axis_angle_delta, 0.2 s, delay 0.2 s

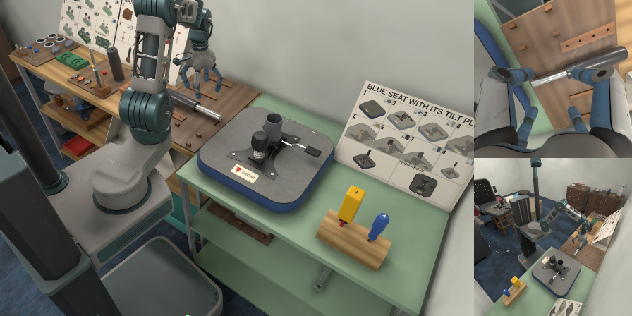R 566 222 159, -1 -1 -100, 84 54 -1, 96, tips 0 -58 157, 57 0 157, 0 58 158, -58 0 158. Base. Camera -169 -617 921, 52 46 -72, 68 -73 2

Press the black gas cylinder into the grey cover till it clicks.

position: -0.4 7.2 -2.9; rotation: 0.03 -0.02 1.00 15.7; gripper: 9.7; thumb: 0.0 0.0 0.0; index: 0.0 0.0 0.0; middle: 0.0 0.0 0.0; ring: -0.1 0.0 0.0
base: 0.0 0.0 0.0
